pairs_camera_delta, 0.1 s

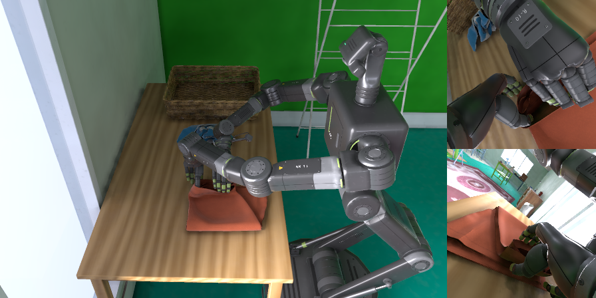R 12 142 1481, -1 95 31, -1 31 -95, 60, tips 15 9 125, 21 84 126, 4 84 125, -13 85 122, -27 87 109. L -98 142 1482, 0 96 28, -2 28 -96, 60, tips 15 -10 124, 21 -84 125, 4 -84 125, -13 -85 122, -28 -87 109. Base. Camera 1080, 0 -78 -62

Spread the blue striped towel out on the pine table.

R: position x=+0 y=-1 z=+4 rotation rx=+1.9 ry=+0.0 rz=+0.0 thumb thumb_x=+0 thumb_y=+0 thumb_z=+0 index index_x=+0 index_y=+0 index_z=+0 middle middle_x=+0 middle_y=+0 middle_z=+0 ring ring_x=+0 ring_y=+0 ring_z=+0 little little_x=+0 little_y=+0 little_z=+0 | L: position x=+0 y=-3 z=+2 rotation rx=+1.2 ry=+0.0 rz=+0.0 grip=+1 thumb thumb_x=+0 thumb_y=+0 thumb_z=+0 index index_x=+0 index_y=+0 index_z=+0 middle middle_x=+0 middle_y=+0 middle_z=+0 ring ring_x=+0 ring_y=+0 ring_z=+0 little little_x=+0 little_y=+0 little_z=+0 | base forward=+0 left=+0 turn_left=+0.0
